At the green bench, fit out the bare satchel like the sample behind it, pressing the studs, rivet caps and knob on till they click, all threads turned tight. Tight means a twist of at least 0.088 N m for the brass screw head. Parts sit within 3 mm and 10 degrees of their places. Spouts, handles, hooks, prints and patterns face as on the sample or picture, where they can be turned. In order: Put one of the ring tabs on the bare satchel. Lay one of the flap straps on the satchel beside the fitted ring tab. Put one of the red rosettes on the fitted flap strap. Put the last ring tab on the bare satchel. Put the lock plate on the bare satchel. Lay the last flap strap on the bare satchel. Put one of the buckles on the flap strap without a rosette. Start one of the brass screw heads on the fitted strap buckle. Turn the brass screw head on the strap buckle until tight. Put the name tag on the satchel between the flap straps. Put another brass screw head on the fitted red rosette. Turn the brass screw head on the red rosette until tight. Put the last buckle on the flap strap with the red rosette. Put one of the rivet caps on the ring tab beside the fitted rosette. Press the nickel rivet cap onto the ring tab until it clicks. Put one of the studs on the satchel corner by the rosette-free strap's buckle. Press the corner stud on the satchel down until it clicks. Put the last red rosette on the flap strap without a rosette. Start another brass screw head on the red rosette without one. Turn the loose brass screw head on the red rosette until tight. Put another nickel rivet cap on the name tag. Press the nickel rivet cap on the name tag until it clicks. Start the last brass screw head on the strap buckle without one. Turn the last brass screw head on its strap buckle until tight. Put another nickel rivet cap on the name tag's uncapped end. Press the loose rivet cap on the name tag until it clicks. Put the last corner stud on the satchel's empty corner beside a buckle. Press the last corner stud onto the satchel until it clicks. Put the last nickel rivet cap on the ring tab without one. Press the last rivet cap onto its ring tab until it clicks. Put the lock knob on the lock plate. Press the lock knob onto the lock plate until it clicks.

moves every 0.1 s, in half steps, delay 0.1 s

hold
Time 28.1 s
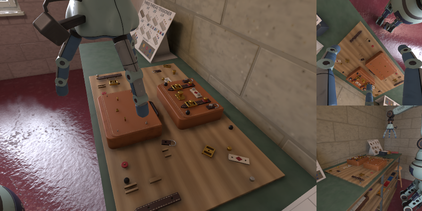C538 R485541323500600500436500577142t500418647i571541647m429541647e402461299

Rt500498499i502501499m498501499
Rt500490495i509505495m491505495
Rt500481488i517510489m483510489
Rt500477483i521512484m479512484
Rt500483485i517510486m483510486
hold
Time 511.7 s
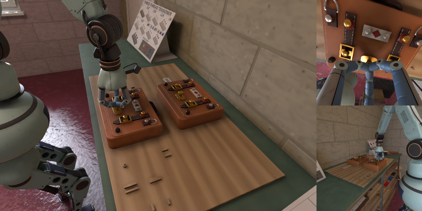C538 R469601381500600500508500400000t500494632i506503632m495503632e412473396

R500490500
R500494500i482491484
hold
hold
R500482500t500510491i485492486m515491486
R500464500t500498496i498500494m502499494
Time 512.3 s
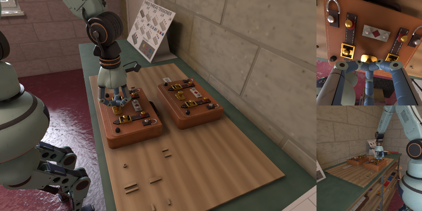C538 R469599381499600500508500400000t500494632i506502632m495503632e410472396

R496448499t500484500i513508499m486508499
R492438497t500479502i519512501m480511501
R488436496t500483502
R483436496
R478438492t500498500i503502501
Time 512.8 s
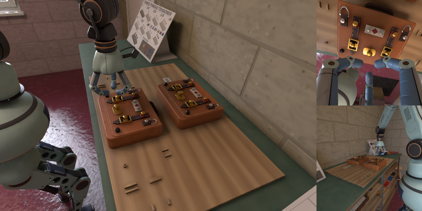C538 R467584380500600500508500400036t500473633i523513632m478513632e399467397

R477442491m499501500
R480456494
R486472495
R494486498
hold
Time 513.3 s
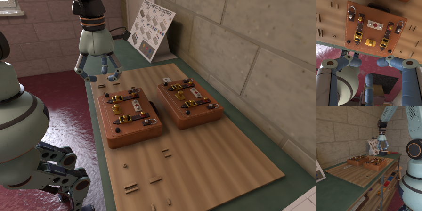C538 R463572379500600500508500400040t500472633i524514633m476514632e390464399

hold
hold
hold
hold
hold
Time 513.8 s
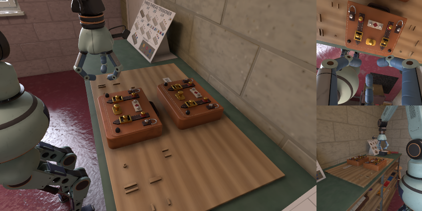C538 R463571379499600500508500400040t500472633i524514633m476514632e390464399

hold
hold
hold
hold
hold
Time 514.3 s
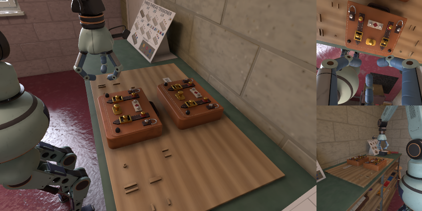C538 R463571379499600500508500400040t500472633i524514633m476514632e390464399

done
